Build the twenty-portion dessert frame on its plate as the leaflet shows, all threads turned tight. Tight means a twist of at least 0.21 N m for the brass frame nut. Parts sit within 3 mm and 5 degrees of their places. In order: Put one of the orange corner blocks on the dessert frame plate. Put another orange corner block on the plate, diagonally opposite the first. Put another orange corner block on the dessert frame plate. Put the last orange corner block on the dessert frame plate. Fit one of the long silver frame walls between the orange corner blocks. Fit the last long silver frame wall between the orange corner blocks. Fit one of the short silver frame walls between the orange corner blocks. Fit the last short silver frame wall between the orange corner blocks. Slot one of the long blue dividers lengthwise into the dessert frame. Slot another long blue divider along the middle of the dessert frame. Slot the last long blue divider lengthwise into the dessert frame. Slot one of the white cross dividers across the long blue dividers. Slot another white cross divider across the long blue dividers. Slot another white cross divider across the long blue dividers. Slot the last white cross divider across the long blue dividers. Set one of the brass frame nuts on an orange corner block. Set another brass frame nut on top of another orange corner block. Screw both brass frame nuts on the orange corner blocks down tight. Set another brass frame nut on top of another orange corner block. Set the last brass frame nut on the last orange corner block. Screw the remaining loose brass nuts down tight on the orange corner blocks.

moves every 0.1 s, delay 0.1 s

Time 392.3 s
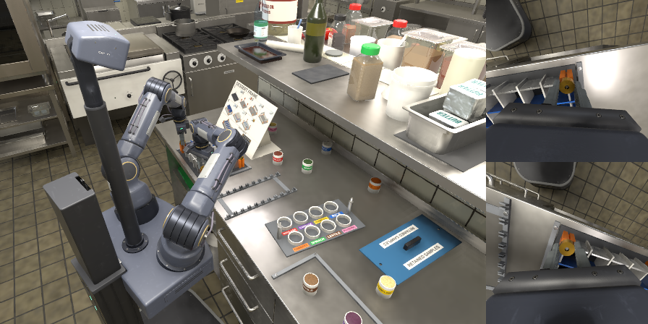C536 R452740563500600500431500572029e488661496 L418740621499600500495500600029e412637556

R500499498500557500500 L500499498500557500500
R500499498500558500500 L500499498499558500500
R500499498499557500500e493495501 L500499498499557500500
R500499499499559500500 L500499497499558500500
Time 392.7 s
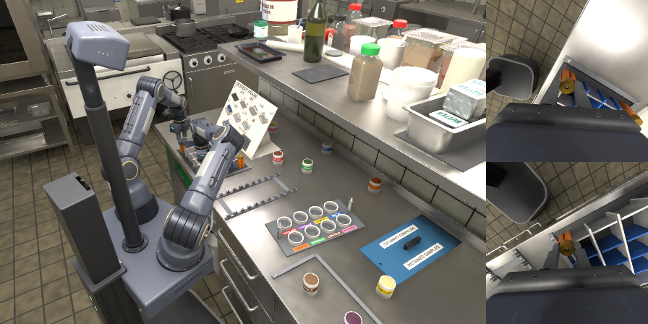C536 R452740563500600500511500599029e485657495 L418740621499600500573500568029e405635558

R500499499500558500500 L500499497499558500500
R500499499500558500500 L500499497499558500500
R500499499500558500500e491494500 L500499497499558500500
R500499499500558500500 L500499497499558500500
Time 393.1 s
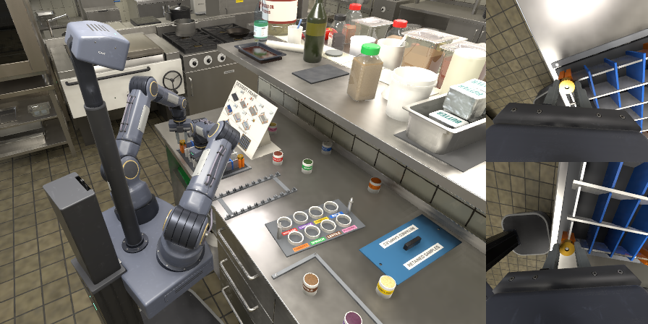C536 R452740563500600500583500555029e481653495 L418740621500600500599501488029e398635559

R500499499500559500500 L500499497499559500500
R500499499500557500500 L500499497499557500500
R500499499500559499500e489495501 L500499497499558500500
R500499499500558499500 L500499497500558500500
